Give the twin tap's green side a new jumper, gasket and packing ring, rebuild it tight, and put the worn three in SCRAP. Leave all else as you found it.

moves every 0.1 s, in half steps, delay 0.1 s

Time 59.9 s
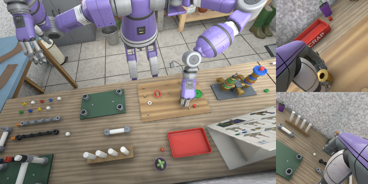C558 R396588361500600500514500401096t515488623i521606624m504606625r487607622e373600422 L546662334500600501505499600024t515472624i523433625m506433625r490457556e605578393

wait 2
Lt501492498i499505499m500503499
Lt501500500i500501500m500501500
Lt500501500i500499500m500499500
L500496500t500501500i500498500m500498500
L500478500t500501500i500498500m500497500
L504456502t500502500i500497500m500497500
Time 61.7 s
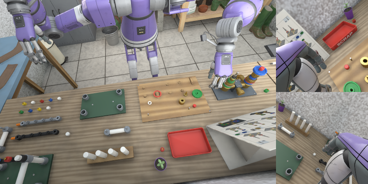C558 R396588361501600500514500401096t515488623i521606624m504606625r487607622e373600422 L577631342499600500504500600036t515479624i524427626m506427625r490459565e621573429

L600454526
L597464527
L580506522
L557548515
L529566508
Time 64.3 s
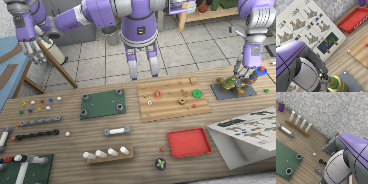C558 R396588361500600500514500401096t515488623i521606624m504606625r487607622e373600422 L605629350500600500505500600014t515468624i524440626m506439625r490459561e622581447

L478428500
L446456500
L412496499
L397534499
L394552500t501496499r500500499
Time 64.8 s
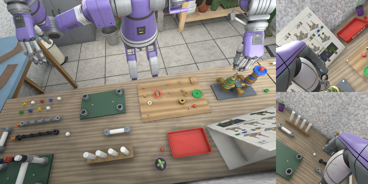C558 R396588361500600500514500401096t515488623i521606624m504606625r487607622e373600422 L595618350500600500504500600014t515468624i524440626m506439625r490458561e622579444

L399562500t501495499e499486450
L400562500i500503499r500500499e497480438
L400560500r500500499e493480428
L400562500m500503499e485482414
L399562500
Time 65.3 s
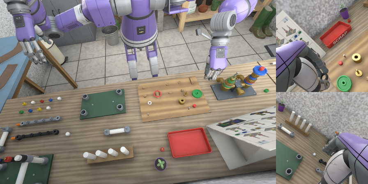C558 R396588361500600500514500401096t515488623i521606624m504606625r487607622e373600422 L569632349500600500505500600013t515468624i524440626m506439625r490458560e621575430

L400560500
L400562500
L401560499
L412554499e443528401
L429548499e447528422
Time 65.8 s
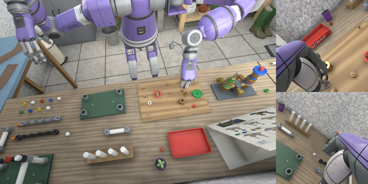C558 R396588361500600500514500401096t515488623i521606624m504606625r487607622e373600422 L544648349500600501505499600013t515468624i524440626m507440625r490458559e612576402

L452544500e461526447
L474538500t501496499m500501499
L491522501
L497508501i499502499r500500501
hold
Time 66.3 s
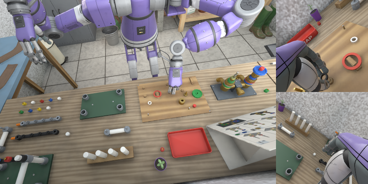C558 R396588361500600500514500401096t515488623i521606624m504606625r487607622e373600422 L532658349500600500505500600013t515468624i524440626m507439625r490458559e603582390

L500500500
L500502500
L499508502
L498516504
L499524502
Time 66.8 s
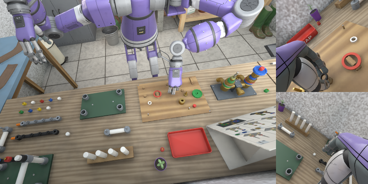C558 R396588361500600500514500401096t515488623i521606624m504606625r487607622e373600422 L532659349500600500505500600014t515468624i524440625m507439625r490458560e603583390

L500526500
L500518500
hold
hold
hold
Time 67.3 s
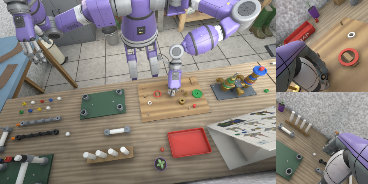C558 R396588361500600500514500401096t515488623i521606624m504606625r487607622e373600422 L532663350500600500505500600014t515468624i524440625m507439625r490458560e602586389

Lt500498500i500501500m500501500
Lt499500500i500501500m500501500
L500498500t500501500i500499500m500499500
L500494500t500502500i500498500m500498500
L502478501t501502500i500497500m500497500
L509456499t500503500i500497500m500497500e511470511
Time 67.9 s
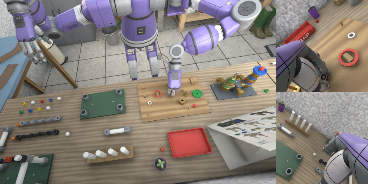C558 R396588361500600500514500401096t515488623i521606624m504606625r487607622e373600422 L532662350500600500505500600017t515470624i524438626m507438625r490458560e602586389

L529430499t500504500i500494500m500495500r500501503e528450533
L550416499r500501504e545444559
L575418501r500501504e557450588
L594432502e559466609
L604440499r500500502e552482616
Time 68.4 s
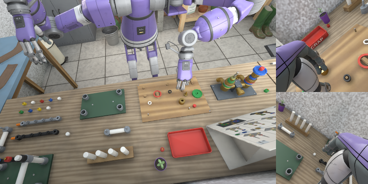C558 R396588361500600500514500401096t515488623i521606624m504606625r487607622e373600422 L541646350500600500505500600027t515474624i524432626m507432625r490460564e611575401

L608444499e546496620
L608446499e534506611
L606448500
L604446499
L608444499
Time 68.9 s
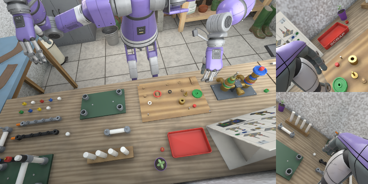C558 R396588361501600500514500401096t515488623i521606624m504606625r487607622e373600422 L571630350499600500504500600027t515475624i524432626m507432625r490460566e621574429

L607444498
L607450498
L608470501
L601498500
L569538500
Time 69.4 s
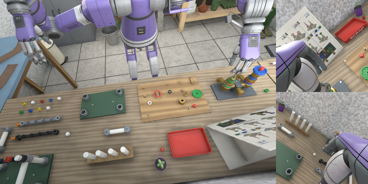C558 R396588361500600500514500401096t515488623i521606624m504606625r487607622e373600422 L598619350499600500505500600027t515475624i524432626m507432625r490460566e622579444

L537568500
L511574500
L503562499
L498544499
L498530499
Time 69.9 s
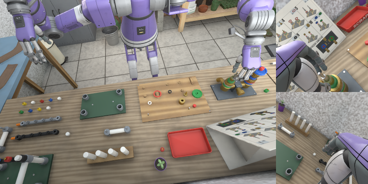C558 R396588361500600500514500401096t515488623i521606624m504606625r487607622e373600422 L605633350500600500505500600027t515475624i524432626m507432625r490460566e622581447

L500516500
L500506500
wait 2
Lt500495500i500506500m500505500
hold
Lt500495500i500506500m500505500
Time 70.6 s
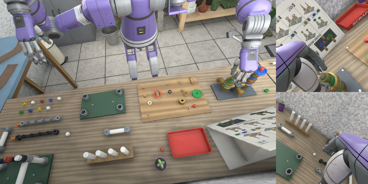C558 R396588361500600500514500401096t515488623i521606624m504606625r487607622e373600422 L605637350500600500505500600025t515474624i524433626m507433625r490460566e622582447

Lt500496500i500506500m500505500
Lt500496500m500505500
Lt500499500i500502500m500501500
Lt501495499i499502499m499501499r500500499
Lt501494498i499503499r500500497
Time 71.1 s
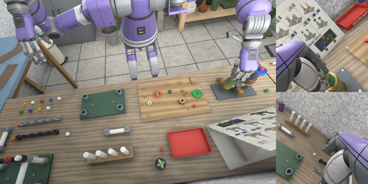C558 R396588361500600500514500401096t515488623i521606624m504606625r487607622e373600422 L605637350500600500505500600014t515469625i524440626m507440626r490460566e622582447

L500490500t501492498i499505499m500504499
L500472500m500504499r500500497
L500456500r500500497
L500448500
L498440499r500499498
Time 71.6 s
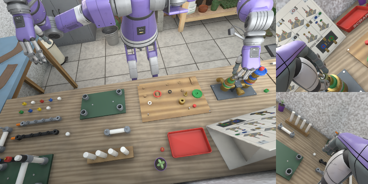C558 R396588361500600500514500401096t515488623i521606624m504606625r487607622e373600422 L605632350500600500505500600013t515468624i524441626m506440626r490460562e622581447

L497430497
L482434482500504500500
L459442457500508500500
Re499500502 L438470436500514500500e498456426
L428506423500516500500
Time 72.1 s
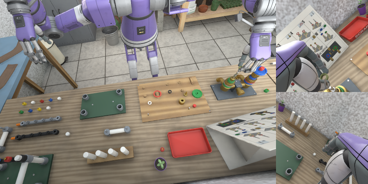C558 R396588361500600500514500401096t515488623i521606624m504606625r487607622e373600422 L601616346500600500507500600013t515468624i524441626m506440626r490459560e622578442

L425532420500516500500
L422548421500516500500
L424546421498516499500
L422546421498518499500t500493498r500500499
L421546418499518502500e457492398
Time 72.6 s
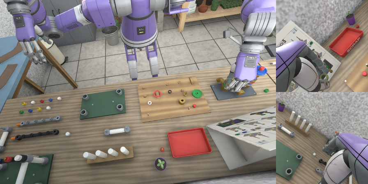C558 R396588361500600500514500401096t515488623i521606624m504606625r487607622e373600422 L583622326500600501521499598013t515468624i524441626m506440626r490459560e618569418

L423546419499516502500e452498405
L424546421497516501500e444506404
L422550421498518499500
L422544421498516499500
L424548421500516500500
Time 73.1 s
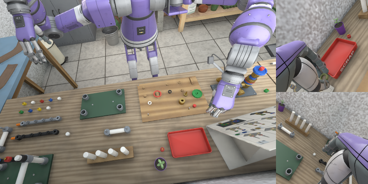C558 R396588361500600500514500401096t515488623i521606624m504606625r487607622e372600422 L563634305500600500536500593012t515468624i524441626m506440626r490459559e605569393

L425548420499516502500
L427552420497516501500
L430562428497516501500
L444580442498512499500
L462586461498508499500
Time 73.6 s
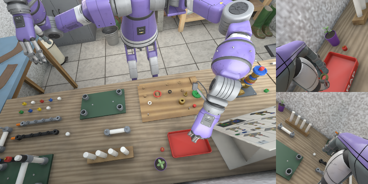C558 R396588361500600500514500401096t515488623i521606624m504606625r487607622e372600422 L544646286500600501549500587012t515468624i524441626m506440626r490459559e584581373

L482578480e447552483
L497558492e470534494
L501540498e484524498
L502528501500500500500e492518499
hold
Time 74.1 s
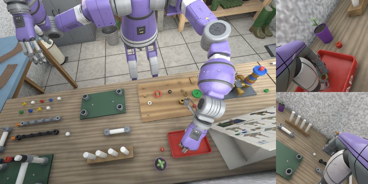C558 R396588361500600500514500401096t515488623i521606624m504606625r487607622e373600423 L539663280500600500552500585012t515468624i524441626m506440626r490459559e571594368

hold
hold
hold
Lt500497499i500502499m500501499
Lt499500500i500501500m500501500
Lt500501500i500499500m500499500
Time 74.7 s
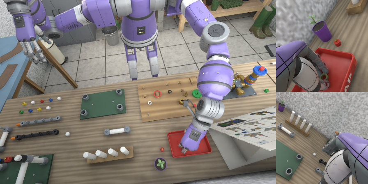C558 R396588361500600500514500401096t515488623i521606624m504606625r487607622e373600422 L539664280500600500552500585013t514469624i524441626m506440626r490459559e570595368

L500494500t500501500i500498500m500498500
L499476502500502500500t501502500i500497500m500497500
L503452503500504500500t500503500i500497500m500497500
L515426515500516500500t500508500i499490500m500492500r500501503
L532408533500530500500t500512500i499486499m500488500r500501505
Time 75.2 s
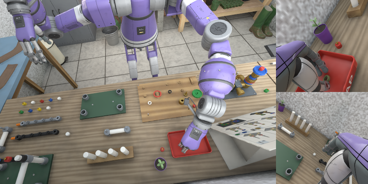C558 R396588361500600500514500401096t515488623i521606624m504606625r487607622e373600422 L539660281500600500553500585019t514472625i524438626m506437626r490459559e572592369

L552414552500550500500t501515500i500483499m500484500r500501505
L565430568502564501500t501510500e562480534
L576444579502576501500t500505500i500495500r500500502e554486533
L579450582502580501500t500501500i500499500e540488525
L583454583502582501500r500500501e527490520
